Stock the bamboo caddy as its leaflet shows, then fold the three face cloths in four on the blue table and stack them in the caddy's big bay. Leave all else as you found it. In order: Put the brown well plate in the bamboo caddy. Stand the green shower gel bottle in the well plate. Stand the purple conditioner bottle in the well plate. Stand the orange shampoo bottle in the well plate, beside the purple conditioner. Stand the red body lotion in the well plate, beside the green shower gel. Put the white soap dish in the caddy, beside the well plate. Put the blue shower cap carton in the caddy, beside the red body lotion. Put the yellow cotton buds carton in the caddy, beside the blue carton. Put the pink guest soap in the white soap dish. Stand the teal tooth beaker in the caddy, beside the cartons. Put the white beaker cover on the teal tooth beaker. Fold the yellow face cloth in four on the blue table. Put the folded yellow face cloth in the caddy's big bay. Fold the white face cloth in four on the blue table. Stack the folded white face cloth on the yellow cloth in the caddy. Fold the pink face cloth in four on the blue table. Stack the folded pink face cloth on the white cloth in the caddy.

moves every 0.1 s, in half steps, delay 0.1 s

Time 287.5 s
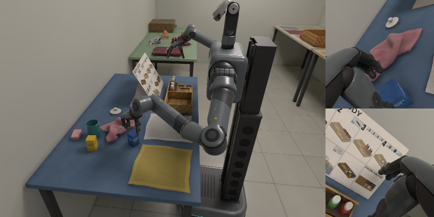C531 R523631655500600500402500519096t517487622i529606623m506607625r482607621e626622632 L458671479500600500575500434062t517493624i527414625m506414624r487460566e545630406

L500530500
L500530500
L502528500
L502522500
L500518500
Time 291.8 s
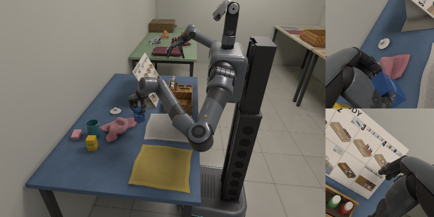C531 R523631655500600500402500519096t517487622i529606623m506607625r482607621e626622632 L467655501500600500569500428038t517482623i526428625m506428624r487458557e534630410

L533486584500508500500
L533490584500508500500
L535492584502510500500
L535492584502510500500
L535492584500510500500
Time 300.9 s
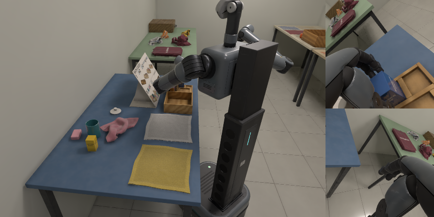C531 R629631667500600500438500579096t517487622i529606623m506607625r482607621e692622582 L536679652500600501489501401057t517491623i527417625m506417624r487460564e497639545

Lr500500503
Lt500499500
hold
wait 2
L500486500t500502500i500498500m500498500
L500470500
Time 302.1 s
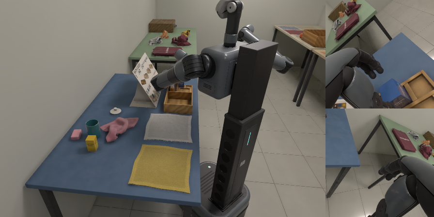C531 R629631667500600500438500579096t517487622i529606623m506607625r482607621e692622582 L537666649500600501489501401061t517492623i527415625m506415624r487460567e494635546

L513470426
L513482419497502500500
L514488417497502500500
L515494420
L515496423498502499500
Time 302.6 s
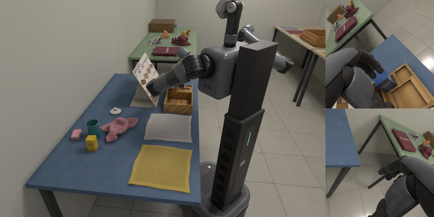C531 R629631667500600500438500579096t517487622i529606623m506607625r482607621e692622582 L540659629500600501487501401061t517492623i527415625m506415624r487460567e488638536

L514498432
L511500446497502500500
L506502470
L502502490
hold
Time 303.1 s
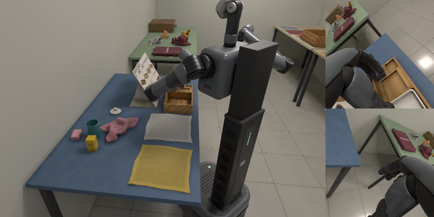C531 R629631667500600500438499579096t517487622i529606623m506607625r482607621e692622582 L543659616500600500486500401061t517492623i527415625m506415624r487460567e485642526

L500500500
hold
B500500506
B500500517
B500500532
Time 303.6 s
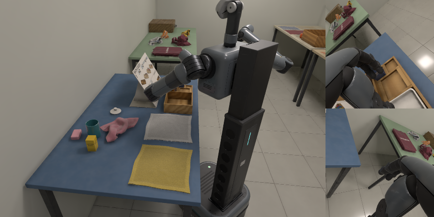C531 R628631667500600500438499578096t517487622i529606623m506607625r482607621e692622582 L542659615500600500486500401061t517492623i527415625m506415624r487460567e485642526

R496500499 B500500544
L497500498 B500500553
R496498499 L497500497 B500500561
B500500568
B500500574
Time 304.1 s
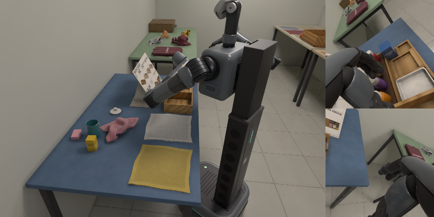C531 R595631671500600500423499563096t517487622i529606623m506607625r482607621e675622603 L523659602500600500508500400061t517492623i527415625m506415624r487460567e486642502

B500500577
R497500500 L499500498 B500500578
B500500576
B500500573
B500500568
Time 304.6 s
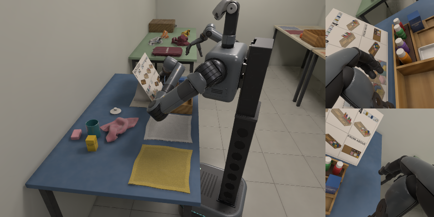C531 R556631667500600500409500541096t517487622i529606623m506607625r482607621e654622620 L503659582500600500533500406061t517492623i527415625m506415624r487460567e493642478

B500500561
R503500501 B500500552
B500500542
L501498502 B500500530
R502500501 B500500517
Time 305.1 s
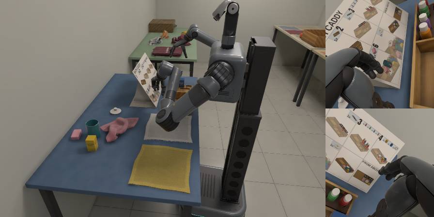C531 R527631657500600500402500522096t517487622i529606623m506607625r482607621e630622631 L493659562500600500551500414061t517492623i527415625m506415624r487460567e504642458

R504500501 L503500503
hold
hold
hold
hold
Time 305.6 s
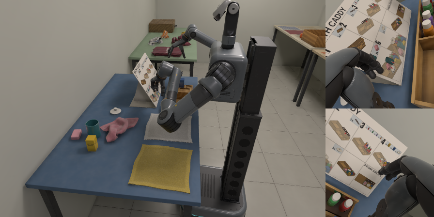C531 R525631656500600500402500520096t517487622i529606623m506607625r482607621e627623632 L492659561500600500553500415061t517492623i527415625m506415624r487460567e506642455

L490500484500496500500i500499500
L479500466500490500500t500501500m500499500
L469500452500486500500
L462500444500484500500
L455500438500480500500
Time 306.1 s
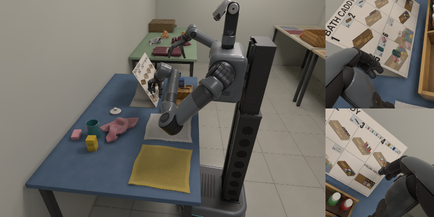C531 R525631656500600500402500520096t517487622i529606623m506607625r482607621e627623632 L487659554500600500559500420062t517492623i527414625m506414624r487460567e507642450

L452500434500478500500
L449500433500480500500
L447500431498480501500
L447500431498478501500
L445500432500478500500
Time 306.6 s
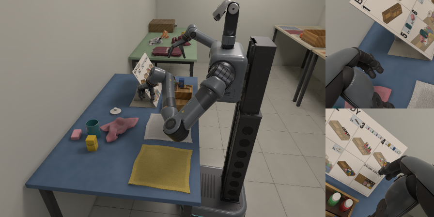C531 R525631656500600500402499520096t517487622i529606623m506607625r482607621e627623632 L472659533500600500575500434062t517493623i527414625m506414624r487460567e514640435

L445500434500478500500
L443500434500478500500
L443500434498478501500
L441500435498478501500
L441500439500480500500e506482476
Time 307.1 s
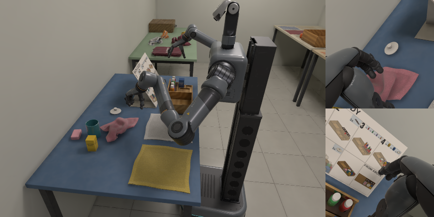C531 R525631656500600500402499520096t517487622i529606623m506607625r482607621e627623632 L458659517500600500586499449062t517493623i527414625m506414624r487460567e517637428

L441500439500482500500
L438500438499484502500
L439502440499484502500
L437502440500482500500
L437504440500482500500
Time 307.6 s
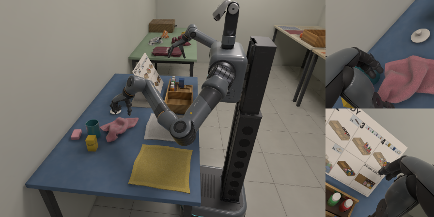C531 R525631656500600500402499520096t517487622i529606623m506607625r482607621e627623632 L441659500500600499593500464062t517493623i527414625m506414624r487460567e519633423

L437504442500484500500
L436504445501484502500
L434504445501482502500
L434506445498482501500
L434504447498484501500
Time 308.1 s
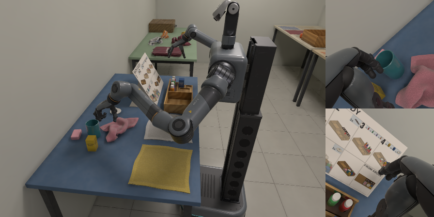C531 R525631656500600500402499520096t517487622i529606623m506607625r482607621e627623632 L424660485501600500598499480062t517493623i527414625m506414624r487460567e516631423

L437506448501484502500
L443506455501486502500
L449504462498488501500
L459502469498490501500
L469502477501492502500
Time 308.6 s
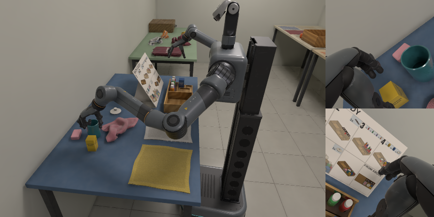C531 R525631656500600500402499520096t517487622i529606623m506607625r482607621e627623632 L408661472501600499600499493062t517493623i527414625m506414624r487460567e511629428

L482502488
L495500495
hold
hold
L500512500
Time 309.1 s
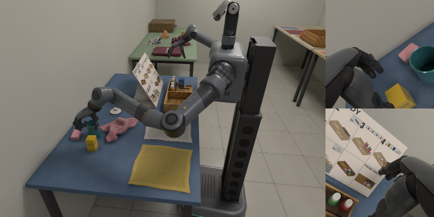C531 R525631656500600500402500520096t517487622i529606623m506607625r482607621e627623632 L404662470500600500600500495062t517493623i527414625m506414624r487460567e509628429

L501524498
L501532498
L501534498
L499536498
L499538498
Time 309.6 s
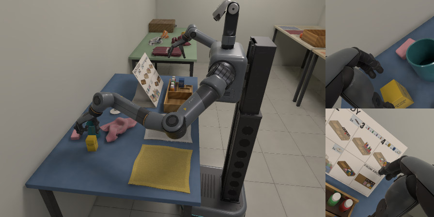C531 R525631656500600500402500520096t517487622i529606623m506607625r482607621e627623632 L405669470500600500600500495062t517493623i527414625m506414624r487460567e510630430

L500536500
L502534499
L502528499e502504501
L500524500e501502502
L500518500e501504502
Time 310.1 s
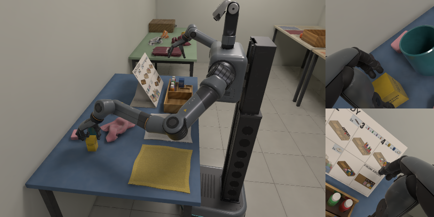C531 R525631656500600500402500520096t517487622i529606623m506607625r482607621e627623632 L405678469500600500600500495062t517493623i527414625m506414624r487460567e511633431

L500518500
hold
L500502500
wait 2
Lt500494500i499505500m500505500
hold
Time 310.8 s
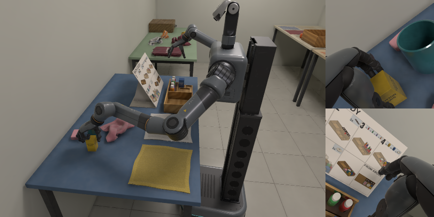C531 R525631656500600500402500520096t517487622i529606623m506607625r482607621e627623632 L405681469500600500600500495062t517493623i527414625m506414624r487460567e512634431

Li500505500m500505500
Lt500496500i500505500m500505500
Lt500496500i500505500m500505500
Lt500496500i500505500m500504500
Lt500496500i500505500m500504500
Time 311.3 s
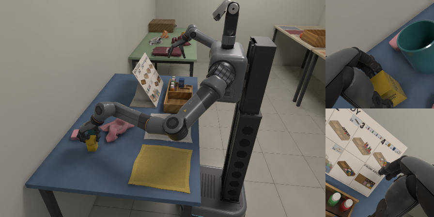C531 R525631656500600500402500520096t517487622i529606623m506607625r482607621e627623632 L405681469500600500600500495047t517485623i526422625m506422624r487460567e512634431

Lt500496500i500505500m500504500
Lt500496500i500502500m500504500
Lt500501500i500499500m500501500
Lt500496500i500502500m500501500
Lt501490499i500505499m500503499r500500497
Lt501486498i499507499m500505499
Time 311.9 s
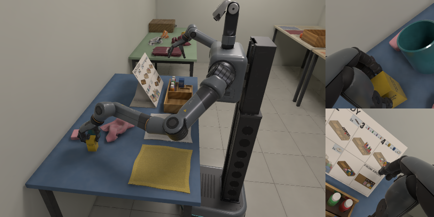C531 R525631656500600500402500520096t517487622i529606623m506607625r482607621e627623632 L405681469500600500600500495040t517483624i526426625m506426624r487460567e512634431

Lr500500497
Lt501487498i499508499m500507499r500500497
Lr500500497
Lm500507498r500500497
Lr500500497
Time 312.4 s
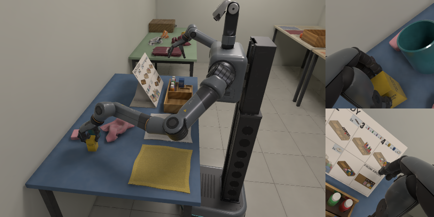C531 R525631656500600500402500520096t517487622i529606623m506607625r482607621e627623632 L405681469500600500600500495038t517481624i526427625m506427625r487460561e512634431

hold
Lr500499498
hold
hold
Lt501486497r500499499
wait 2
L502480499
L504458499
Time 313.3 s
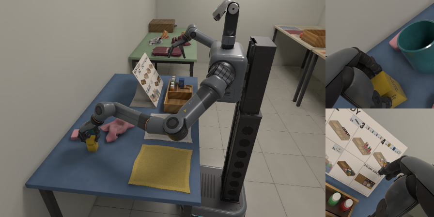C531 R525631656500600500402500520096t517487622i529606623m506607625r482607621e627623632 L405681469500600500600500495038t517481623i526427625m506427624r487458557e512634431

L508440500
L517432502
L536432509500508500500
L553440521499514498500
L566452530499516498500
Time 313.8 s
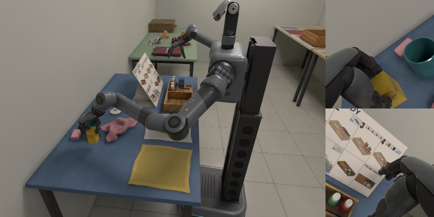C531 R525631656500600500402500520096t517487622i529606623m506607625r482607621e627623632 L409665470499600500600501493038t517481623i526427625m506427624r487458557e513630426

L570462537500518500500
L572474545500518500500e524492473
L571482552499518498500
L569488558501520498500
L566490561501520498500
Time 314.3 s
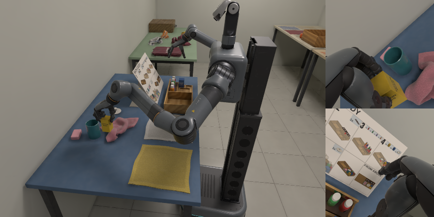C531 R525631656500600500402500520096t517487622i529606623m506607625r482607621e627622632 L429656483499600499597501476038t517481623i526427625m506427624r487458557e520628418

L564492564499518498500
L563492566499518498500
L559494567499518498500
L560494569502516499500
L558494570502516499500
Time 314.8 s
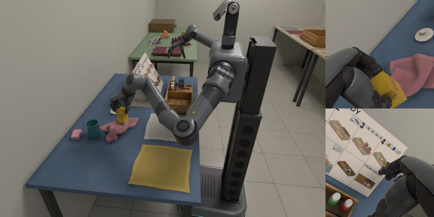C531 R525631656500600500402500520096t517487622i529606623m506607625r482607621e627622632 L445654498500600499592500461038t517481623i526427625m506427624r487458557e520630419

L558494570499518498500
L558494570499520498500
L558494570500520500500
L558496570500520500500
L558494570502522499500
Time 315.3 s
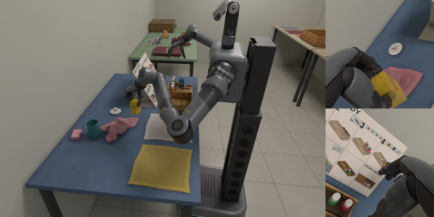C531 R525631656500600500402500520096t517487622i529606623m506607625r482607621e627622632 L461652518500600499584500446038t517481623i526427625m506427624r487458557e516634426

L556494570502524499500
L554494571500524500500
L554496571500524500500
L554496573499524498500
L552496573501522498500
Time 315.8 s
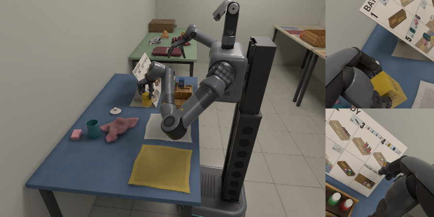C531 R525631656500600500402500520096t517487622i529606623m506607625r482607621e627622632 L476651537500600499571500429038t517481623i526427625m506427624r487458557e509636437

L550496572502522499500
L546496564500520500500
L540498556500518500500
L531498546502514499500
L524498535502510499500
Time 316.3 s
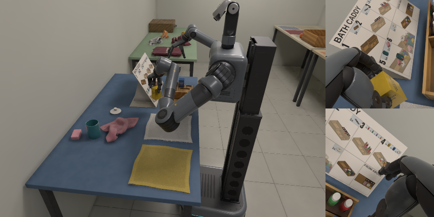C531 R525631656500600500402500520096t517487622i529606623m506607625r482607621e627622632 L489650555500600499555499417038t517481623i526427625m506427624r487458557e503637452

L513500519500506500500
hold
hold
L499500498502500499500
hold
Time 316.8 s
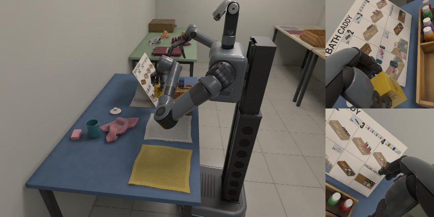C531 R525631656500600500402500520096t517487622i529606623m506607625r482607621e627622632 L492650560500600499551499414038t517481623i526427625m506427624r487458557e502637456

hold
L500498500
B500500494
B500500483
B500500468
R502500501 L502500501 B500500455
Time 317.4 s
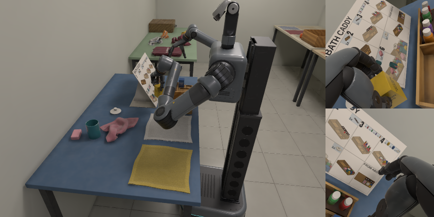C531 R527631657500600500402500522096t517487622i529606623m506607625r482607621e629622631 L492650562500600500549500413038t517481623i526427625m506427624r487458557e501637457

R505500503 L503500503 B500500445
B500500438
B500500431
R502500499 B500500426
B500500423
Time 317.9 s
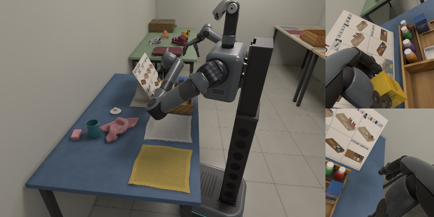C531 R558631667500600500409500542096t517487622i529606623m506607625r482607621e652623621 L504650582500600500530500405038t517481623i526427625m506427624r487458557e490637478

B500500423
B500500424
B500500427
B500500434
B500500442
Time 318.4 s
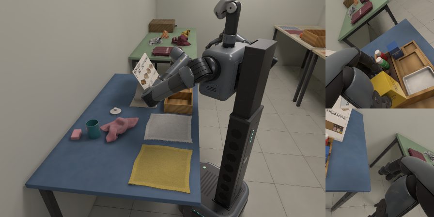C531 R605631671500600500426500568096t517487622i529606623m506607625r482607621e682623595 L527650606500600500500500400038t517481623i526427625m506427624r487458557e483637513

B500500452
R497498500 B500500462
B500500474
R497500500 B500500487
R496500499 L497500498
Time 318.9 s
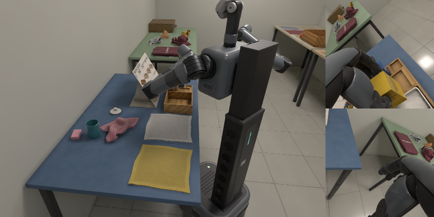C531 R627631667500600500437499578096t517487622i529606623m506607625r482607621e691623583 L541650614500600500485500401038t517481623i526427625m506427624r487458557e483637527

hold
hold
hold
hold
L507500517
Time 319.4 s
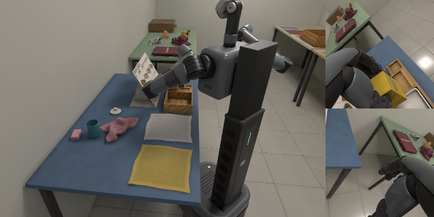C531 R627631667500600500437500578096t517487622i529606623m506607625r482607621e691623584 L541650614500600500485500401038t517481623i526427625m506427624r487458557e483637527

L511500535
L518504550
L521506560500498500500
L522512568
L525516572
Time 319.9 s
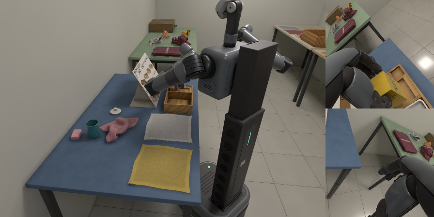C531 R627631667500600500437500578096t517487622i529606623m506607625r482607621e691623584 L544651624500600499485499401038t517481623i526427625m506427624r487458557e487636536

L525524572
L523532571503498500500
L520546564
L516554553503498500500
L509556536
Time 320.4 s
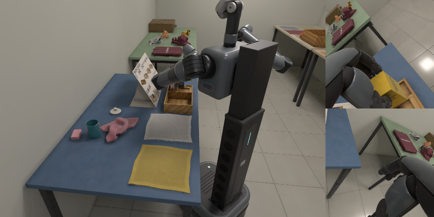C531 R627631667500600500437500578096t517487622i529606623m506607625r482607621e691623584 L550659643500600499486499401038t517481623i526427625m506427624r487458557e496634548

L505556521
L502550511500498500500
L501538506
L499520502
hold
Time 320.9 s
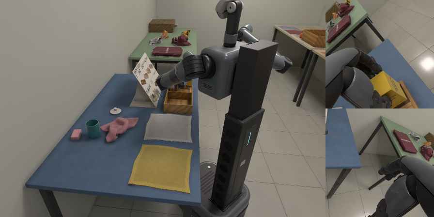C531 R627631667500600500437500578096t517487622i529606623m506607625r482607621e691623584 L552672649500600499488499401038t517481623i526427625m506427624r487458557e501637550

hold
L497504500503500500500
L494510501
L496514499
L497514500501500498500
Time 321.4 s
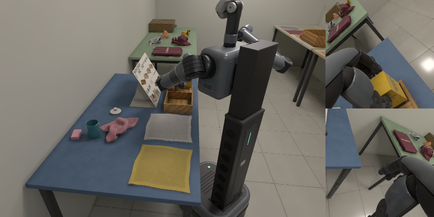C531 R627631667500600500437500578096t517487622i529606623m506607625r482607621e691623584 L551674650500600500488500401038t517481623i526427625m506427624r487458557e501638549

L500514500
L498514499
L500512500
L500508500
L501504498
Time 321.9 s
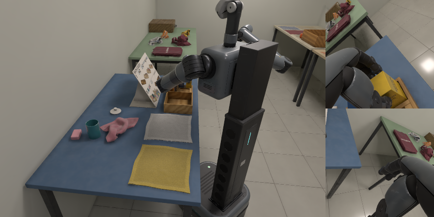C531 R627631667500600500437500578096t517487622i529606623m506607625r482607621e691623584 L551678650501600501488501401038t517481623i526427625m506427624r487458557e502639548

hold
L500500500
hold
Lt501490499i500506499m500505499r500499499
Lt500497500i500502500m500502500r500500499
Lt500501500i500499500m500499500r500501500
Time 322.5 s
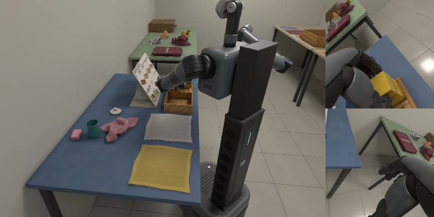C531 R627631667500600500437500578096t517487622i529606623m506607625r482607621e691623584 L551679650501600501488501401038t517482624i526427625m506427625r486457557e502639548

Lt500501500i500498500m500499500r500501501
Lt500501500i500498500m500498500
Lt500502500i500498500m500498500
Lt500505500i501494500m500494500r500500501
Lt500507500i501492500m500492500r500501505
Lt500505500r500501505
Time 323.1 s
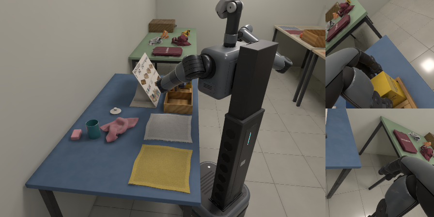C531 R627631667500600500437500578096t517487622i529606623m506607625r482607621e691623584 L551679650501600501488501401049t517487624i526421625m506421625r487459558e502639548

Lr500501506
Lr500500505
hold
Lr500500502
hold
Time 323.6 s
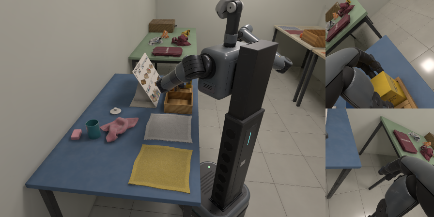C531 R627631667500600500437500578096t517487622i529606623m506607625r482607621e691623584 L551679650501600501488501401057t516490624i527417625m506417625r487459566e502639548

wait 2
L500482500t500501500i500498500m500498500
L500460500e489482509
L500444500
L499436494
L494438474500502500500
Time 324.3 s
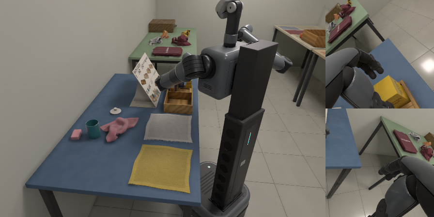C531 R627631667500600500437500578096t517487622i529606623m506607625r482607621e691623584 L551672650501600501488501401060t516491624i527415625m506415625r487460567e500636549

L489450450499502502500
L483468431
L481482420
L479490416497502500500
L480494419
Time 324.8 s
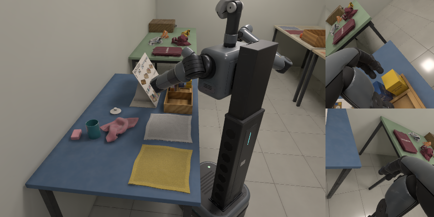C531 R627631667500600500437500578096t517487622i529606623m506607625r482607621e691623584 L548660636500600501487501401060t516491624i527415625m506415625r487460567e492637541

L484496427
L487498436
L489500447
L489502460
L494502478
